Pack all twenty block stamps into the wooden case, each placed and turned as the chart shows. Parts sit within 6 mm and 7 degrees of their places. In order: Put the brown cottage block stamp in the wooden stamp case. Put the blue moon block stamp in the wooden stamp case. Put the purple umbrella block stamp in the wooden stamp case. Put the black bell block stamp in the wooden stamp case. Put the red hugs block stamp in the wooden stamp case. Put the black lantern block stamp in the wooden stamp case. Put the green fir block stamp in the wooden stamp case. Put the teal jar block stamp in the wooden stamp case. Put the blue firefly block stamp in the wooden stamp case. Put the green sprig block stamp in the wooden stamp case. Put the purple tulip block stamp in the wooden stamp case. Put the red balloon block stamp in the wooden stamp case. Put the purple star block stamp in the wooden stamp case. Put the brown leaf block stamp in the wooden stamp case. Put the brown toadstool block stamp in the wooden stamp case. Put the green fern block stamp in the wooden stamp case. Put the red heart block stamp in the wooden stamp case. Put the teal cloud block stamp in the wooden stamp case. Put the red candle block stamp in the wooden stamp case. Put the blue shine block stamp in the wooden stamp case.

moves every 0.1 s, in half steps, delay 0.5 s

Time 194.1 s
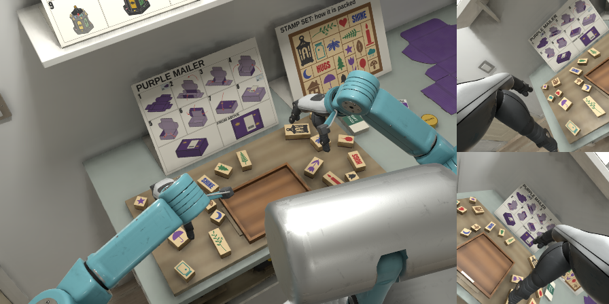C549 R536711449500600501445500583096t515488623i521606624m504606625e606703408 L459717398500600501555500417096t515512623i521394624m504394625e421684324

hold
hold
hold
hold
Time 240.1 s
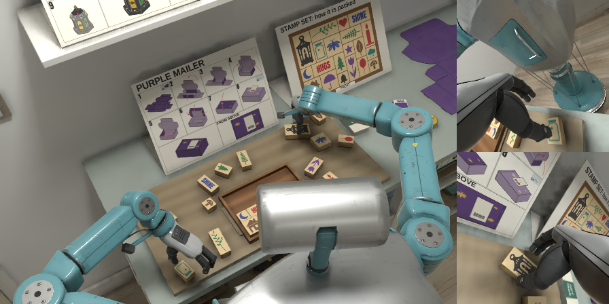C549 R537776518500600500497500600055t515512624i521581625m504582625e595714448 L460769393500600500404500529066t516494625i521413625m504413626e398716346

R500530500
R502518500
hold
hold
R500502500
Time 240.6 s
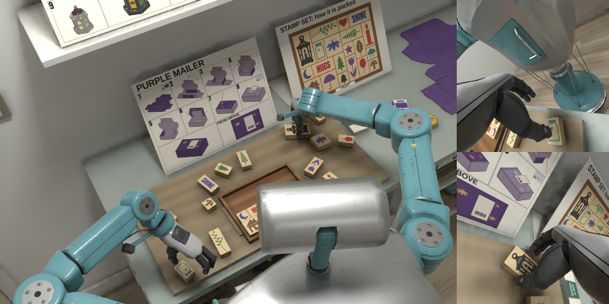C549 R537779518500600500497500600055t515512624i521581625m504582625e595716448 L460769393500600500404500529066t516494625i521413625m504413626e398716346

Rt500503500i500497500m500497500
R500500500500502498500t500505500i500495500m500495500
Rt500505500
R498498500500500500500t500505500i500495500m500495500
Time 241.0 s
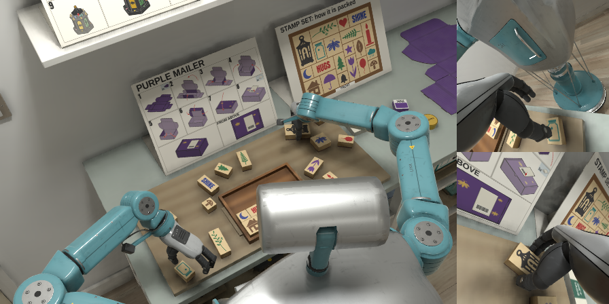C549 R537783518500600500497500600055t515512624i521581625m504582625e594718448 L460769394500600500404500529066t516494625i521413625m504413626e398716346

R500500500t500504500i500495500m500495500
Rt500499500i500498500m499500500
Rt500504500i500498500m500500499
Rt500508499i500496499m500499499
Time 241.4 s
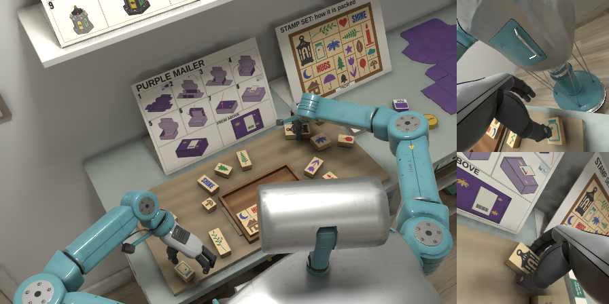C549 R537783518501600500498500600048t515515624i521578626m504578625e594718448 L460769394500600500404500529066t516494625i521413625m504413626e398716346

Rt501512498i500494499m500497499
hold
R500496500i500493499m500495500
R500480500i500492499
R498460500t500510499
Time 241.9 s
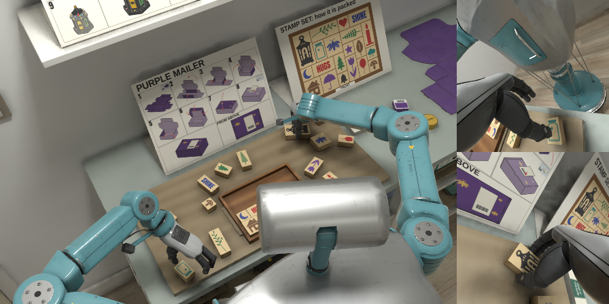C549 R537783518500600500497500600044t515516625i521575626m504576625e594718448 L460769393500600500404500529066t516494625i521413625m504413626e398716346

R493444491500504500500m500496499e502470498
R484442477500510500500e494462500
R464458449500524500500
R444480423498536500500
R431494408498542498500
